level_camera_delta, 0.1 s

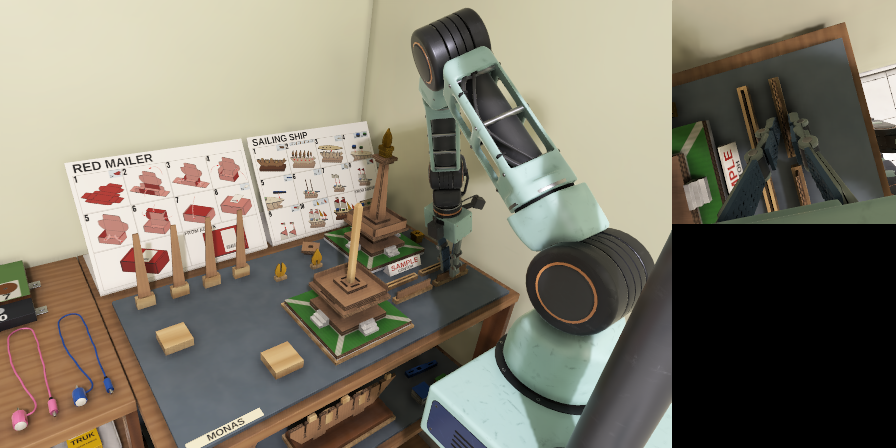R 332 621 957, 26 95 18, 59 0 -81, 16. Base. Camera 674, 4 48 88, 100 -8 0

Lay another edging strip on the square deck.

R500500500500500500484 B500500500
